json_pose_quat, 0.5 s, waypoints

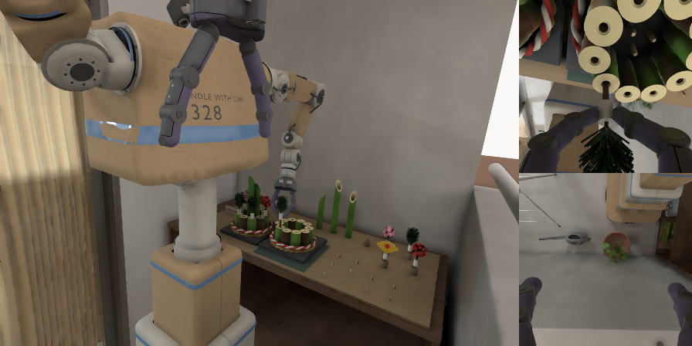R 324 -248 535, 0 0 -100, 0 100 0, 126, tips 0 -74 146, 0 74 147. L 10 425 156, 15 -44 -89, 95 33 -1, 10, tips 0 14 146, 0 -13 147. Base. Camera 533 -480 560, -56 80 -23, 81 59 5
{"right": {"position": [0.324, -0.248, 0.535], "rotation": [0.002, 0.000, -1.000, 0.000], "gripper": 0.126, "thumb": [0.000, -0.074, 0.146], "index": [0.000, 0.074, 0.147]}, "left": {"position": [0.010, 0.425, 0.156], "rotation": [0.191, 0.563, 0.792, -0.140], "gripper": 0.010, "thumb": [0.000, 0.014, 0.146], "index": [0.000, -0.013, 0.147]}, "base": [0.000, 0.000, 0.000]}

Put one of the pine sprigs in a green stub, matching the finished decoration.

{"right": {"rotation": [0.001, 0.000, -1.000, 0.000]}, "left": {"position": [0.010, 0.425, 0.123], "rotation": [0.190, 0.563, 0.792, -0.139], "gripper": 0.000, "thumb": [0.000, 0.006, 0.143], "index": [0.000, 0.001, 0.141]}}
